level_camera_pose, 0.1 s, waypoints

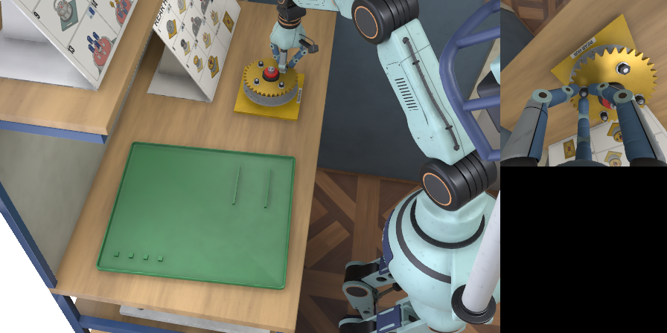R 111 1162 1209, 0 100 0, -97 0 -25, 17, tips 0 -16 147, 14 8 147, -15 8 147. Base. Camera 1255, 1 81 59, 100 -1 0
R528791552500600500403500475017t500500500i500500500m500500500 B500500500

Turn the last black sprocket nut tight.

R528790552500600500403500476017t500502500i498499500m502499500 B500499500
